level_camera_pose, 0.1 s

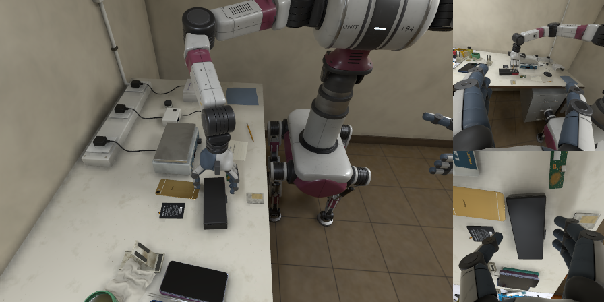R -31 630 482, -5 99 -9, 100 6 7, 88, tips 0 -55 146, 23 51 147, 0 51 147, -23 51 147. L 486 396 435, -95 10 29, 28 -12 95, 126, tips 0 76 145, 23 -74 147, 0 -74 147, -23 -74 147. Camera 701, 0 71 70, 100 -1 0
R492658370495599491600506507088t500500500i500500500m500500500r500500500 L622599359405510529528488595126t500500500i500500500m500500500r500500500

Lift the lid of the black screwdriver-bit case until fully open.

R492664370499600502600501506087t500501500i500499500m500499500r500499500
